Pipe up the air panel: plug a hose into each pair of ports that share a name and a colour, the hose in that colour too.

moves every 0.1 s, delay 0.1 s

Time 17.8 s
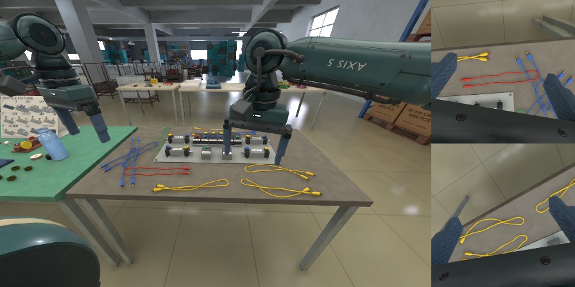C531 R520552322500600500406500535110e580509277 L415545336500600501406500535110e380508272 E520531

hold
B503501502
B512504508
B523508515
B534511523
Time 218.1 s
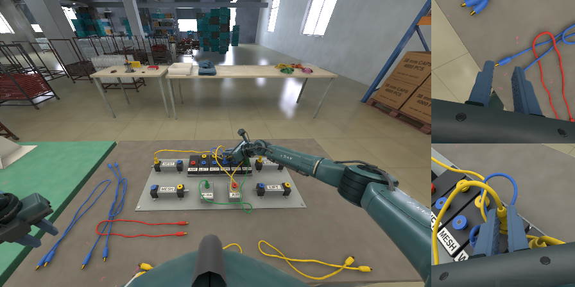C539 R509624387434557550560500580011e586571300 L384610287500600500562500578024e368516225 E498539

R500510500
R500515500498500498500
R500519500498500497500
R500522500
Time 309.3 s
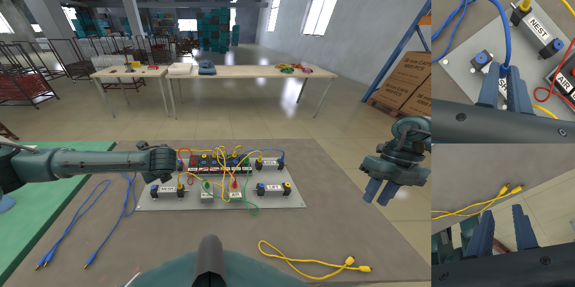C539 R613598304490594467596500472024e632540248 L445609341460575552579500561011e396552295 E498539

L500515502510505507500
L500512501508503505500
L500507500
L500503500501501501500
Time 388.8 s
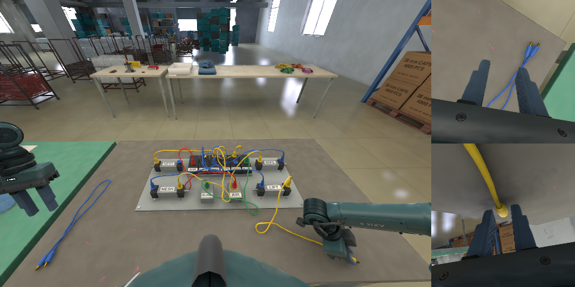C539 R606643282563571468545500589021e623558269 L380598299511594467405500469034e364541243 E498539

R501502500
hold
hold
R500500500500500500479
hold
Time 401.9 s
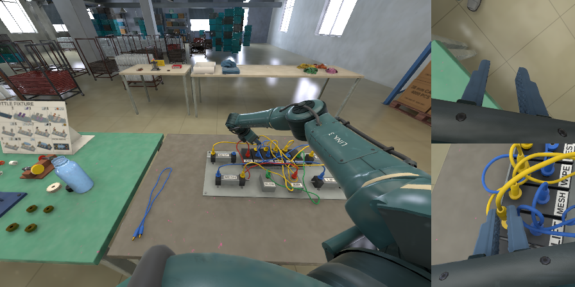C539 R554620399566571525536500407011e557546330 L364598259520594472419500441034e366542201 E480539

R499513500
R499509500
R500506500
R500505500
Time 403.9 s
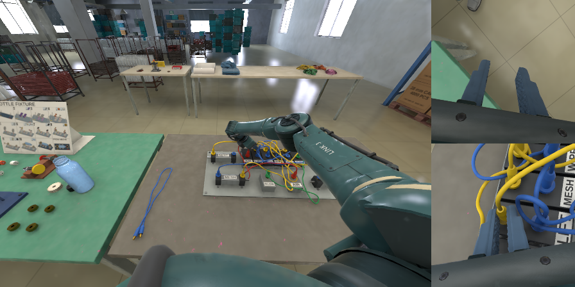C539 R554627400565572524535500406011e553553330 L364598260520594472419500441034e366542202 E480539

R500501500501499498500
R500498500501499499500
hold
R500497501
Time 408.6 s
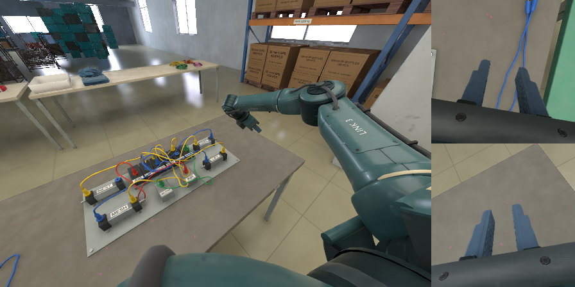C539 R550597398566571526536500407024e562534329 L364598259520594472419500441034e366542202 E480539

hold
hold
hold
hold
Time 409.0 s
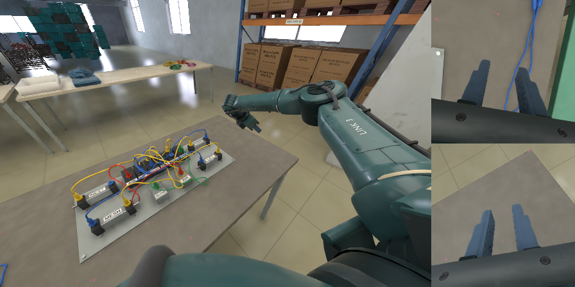C539 R550596398566571526536500407024e561534330 L364598259520594472419500441034e366542201 E480539

hold
E510500
E535500
E569500
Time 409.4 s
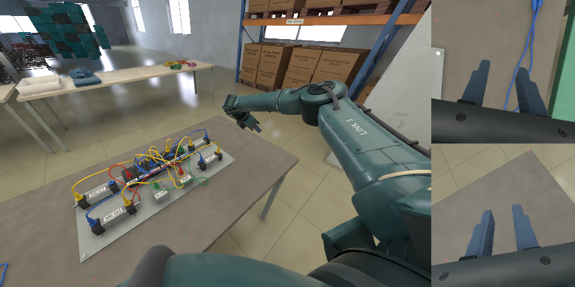C539 R554597397567571524534500406024e563534328 L365598262520594472418500443034e366542204 E481539

E599500
E615500
E611500
E589500
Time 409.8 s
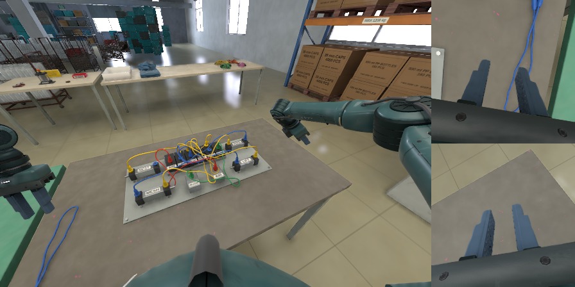C539 R615597361571571496494500400024e597534295 L389598312507594466402500480034e367542258 E505539

E554500
hold
hold
hold
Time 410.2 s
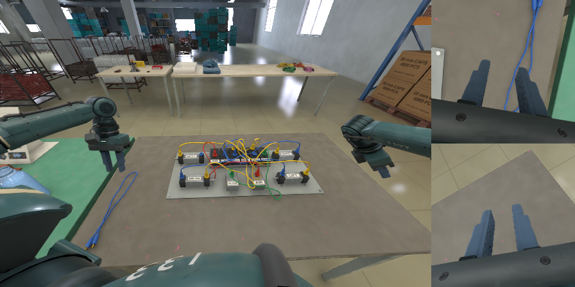C539 R644597329568571479470500405024e610534269 L412598336498594465400500505034e378542289 E519539

hold
hold
hold
L496500493503503499488
L492501485505506499500
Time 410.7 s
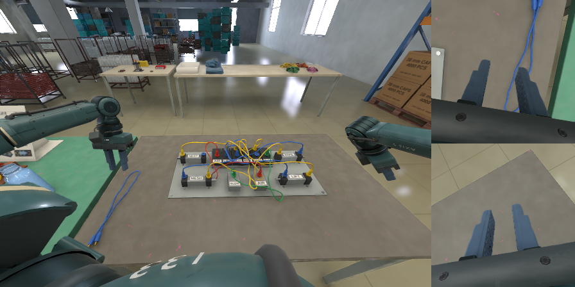C539 R644597328567571478470500405024e610534268 L412598336498594467400500507033e377541288 E519539

L488501479507509498500
L486501475509510497500
L485502473510511497500
L485503472510512498500
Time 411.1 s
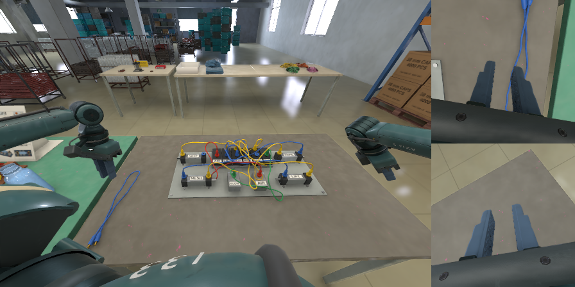C539 R644597328567571478470500405024e610534268 L406599326497598480402502522022e371537272 E519539

L485503473510512498500
L485503474509511497500e496490449
L486504473509511497500e500492448
L487504476509513497500e503495450
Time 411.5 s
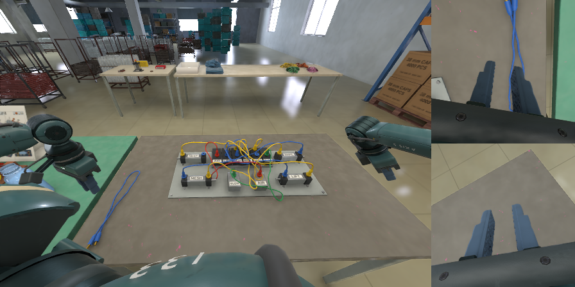C539 R644596328567571478470500405024e610533268 L400600314499600495408501539022e369532250 E519539

L492502485505525498500e503498470
L497501495502537499500
L500501500500543500500
L500500500499544500500
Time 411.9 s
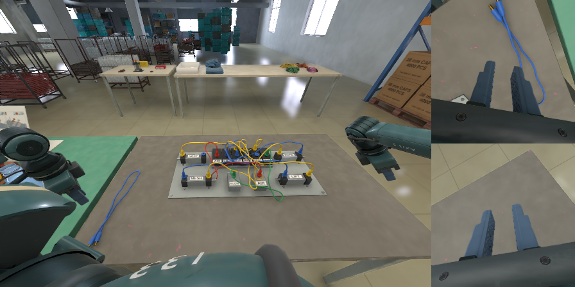C539 R644597328567571478470500405024e610534268 L398601310500600500436500577022e370531241 E519539

L500499500499545500500e499501500
L500500500500545500500
L500500501500545500500
L500500500500544500500e500501499
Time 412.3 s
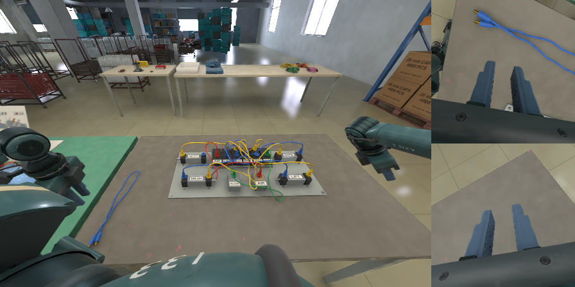C539 R644597328567571478470500405024e610534268 L398601310500600500499500600022e370531242 E519539

L500500500500544500500
L500500500500544500500
L500500500500544499500e500500499
L500500500500544499500
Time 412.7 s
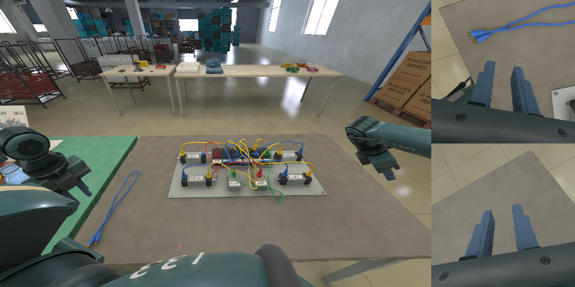C539 R644597328567571478470500405024e610534268 L398601310500600500561500580022e370531242 E519539

L500500500500544500500
L499503499499542500500e500500502
L496516492496532499500
L493530484493521499500
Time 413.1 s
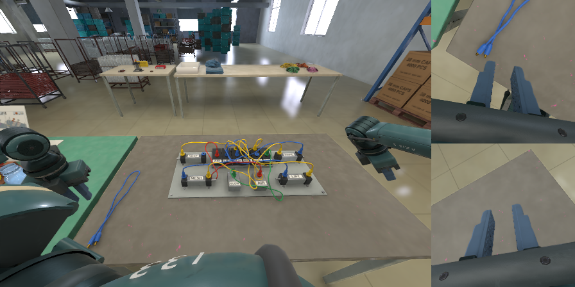C539 R644596328567571478470500405024e610533268 L397603309500600497595500532022e370530242 E519539

L492535482492516499500
L493534483492515499500e498501510
L494532486492515499500e498505515
L495530488491515499500
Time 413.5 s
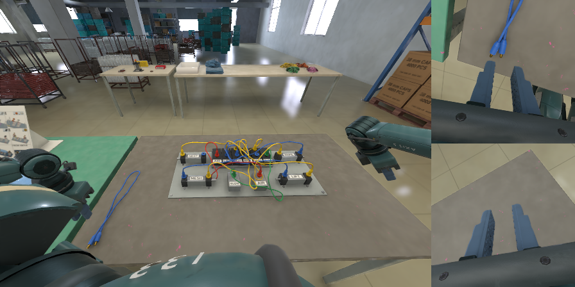C539 R644597328567571478470500405024e610534268 L394619302500599485600502509022e369531247 E519539

L496526491492514499500
L497521493493513499500
L498518496494511500500
L499514498496507500500
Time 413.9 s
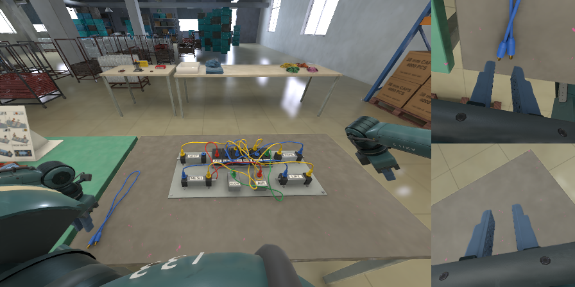C539 R644597328567571478470500405024e610534268 L392629298497597474599500489022e369533257 E519539

L500508499498504500500
hold
L500500500500500500500
hold
L500500499500500500493
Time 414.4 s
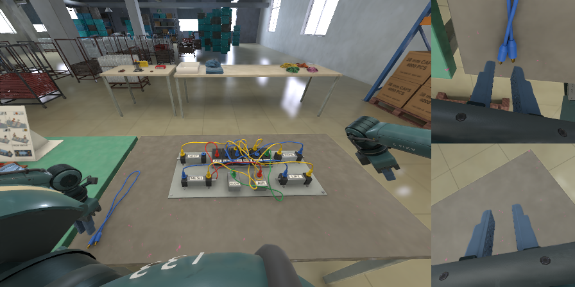C539 R644597328567571478470500405024e610534268 L392631298496596473599500485022e369533259 E519539

L499505495499500500500
L498510489498499500500
L498515484497499500500
L497517481495499501500
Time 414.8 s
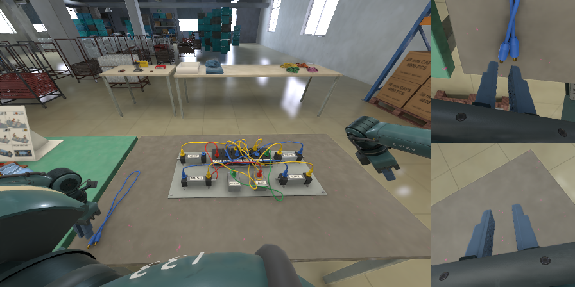C539 R644597328567571478470500405024e610534268 L392635294496595470599500486015e369533260 E519539

L497516483495499501500
L498515486495500501500
L498513489
L499510494498500500500
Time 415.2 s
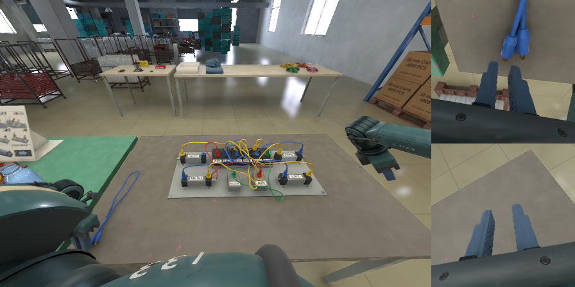C539 R644597328567571478470500405024e610534268 L391642287495593463599500486015e369534264 E519539

L500506500
L501503505
L501501506
L501500505
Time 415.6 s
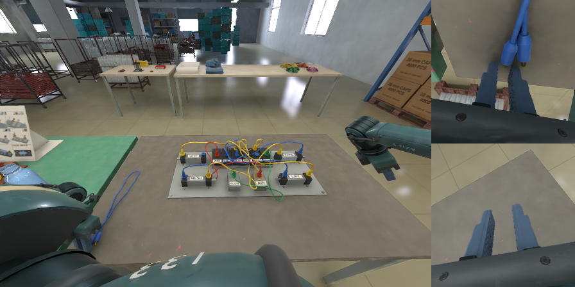C539 R644597328567571478470500405024e610534268 L391643289495593463599500487015e370536266 E519539

L500500503
hold
hold
L500499500500500500485
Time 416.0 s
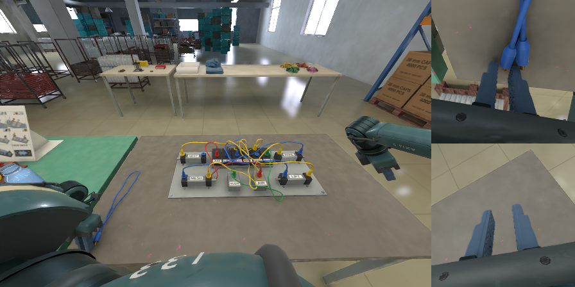C539 R644597328567571478470500405024e610534268 L391643289495593463599500487015e370536267 E519539

hold
L500500500
hold
hold
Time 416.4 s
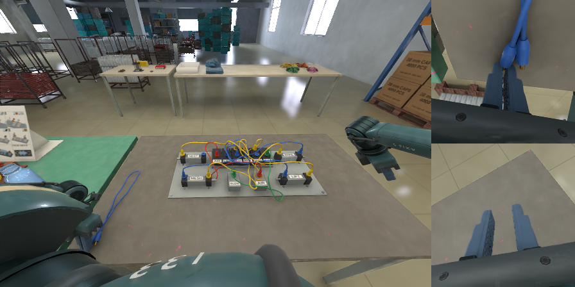C539 R644597328567571478470500405024e610534268 L391643289495593463599500487004e370536267 E519539

L497500499
L494499499
L493499498e498500491
L493499498e499501493
L493501499
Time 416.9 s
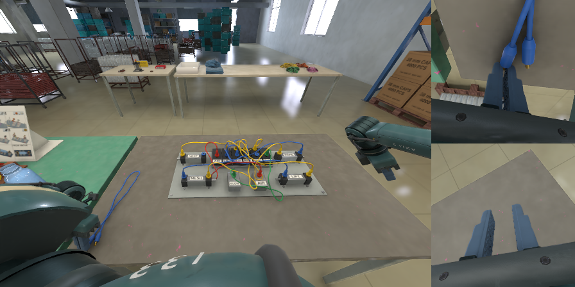C539 R644597328567571478470500405024e610534268 L388643289495593463599500487004e369536264 E519539

L493502499500500500513
L496501499
hold
hold
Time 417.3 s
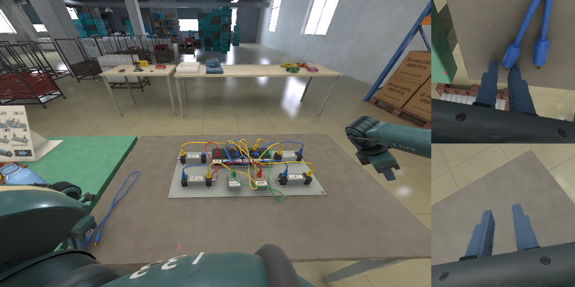C539 R644597328567571478470500405024e610534268 L386643288495593463599500487017e369535264 E519539

L500499500500500500505
L500494500
L500489501
L501487507498500500500
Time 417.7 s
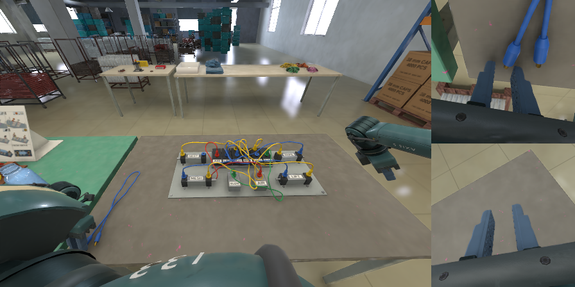C539 R644597328567571478470500405024e610534268 L386642288495593463599500487022e369534262 E519539

L502488511497500501500
L501493509498500501500
hold
hold
